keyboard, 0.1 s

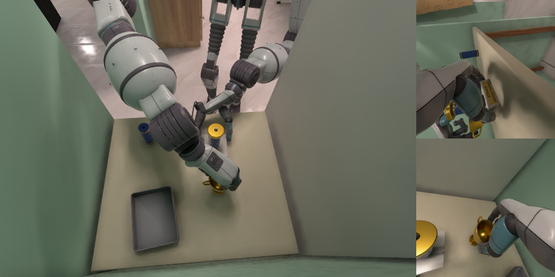R 41 624 196, -1 100 1, 84 1 -54, 36, tips 21 24 153, 22 106 155, 9 56 79. L 35 693 373, 5 48 -88, 100 -1 5, 81, tips 20 -8 153, 29 -112 155, 5 -106 154. Base. Camera 723, 1 88 47, 100 -2 0

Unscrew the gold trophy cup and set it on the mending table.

R> x14 thumb -2 -12 2 index -1 12 0 L> x15
